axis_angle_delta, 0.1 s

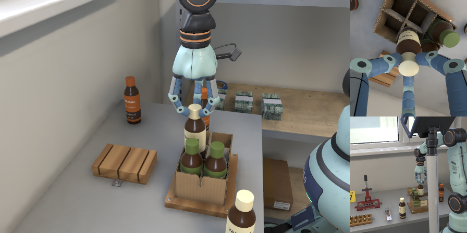R 380 87 1068, -3 -1 -100, 7 100 -1, 24, tips 0 -19 146, 17 10 146, -18 10 146. Base. Camera 336 640 1399, 14 -83 -54, -99 -16 -1

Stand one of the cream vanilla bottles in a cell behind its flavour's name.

position: -0.2 -0.3 -3.2; rotation: 0.60 -0.80 0.02 1.0; gripper: 0.9; thumb: 0.0 1.7 -0.8; index: -2.1 -1.1 -1.2; middle: 2.1 -1.4 -1.3
base: 0.0 0.0 0.0
